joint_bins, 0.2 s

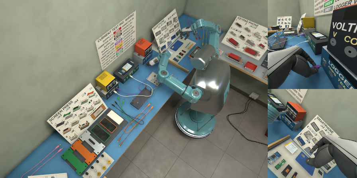R joints 150 72 -81 123 -84 100 -125, 469 -309 221, 0 4 -100, 100 -7 0, 11, tips 15 28 124, 15 65 125, 6 44 75. L joints 116 -2 -96 77 -130 109 -14, 683 16 43, 62 -11 -77, -17 -99 0, 0, tips 15 -35 124, 16 -55 125, 7 -45 63. Torso joints 88. Base. Camera 186 1122 1474, 27 -46 -85, -86 -50 -1

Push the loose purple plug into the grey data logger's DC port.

128 128 128 128 128 128 128 30 128 128 128 128 128 128 128 128 128 128 128 127 123 127 125 125 0 128 128 128 128 128 128 128 128 128 128 128 128 128
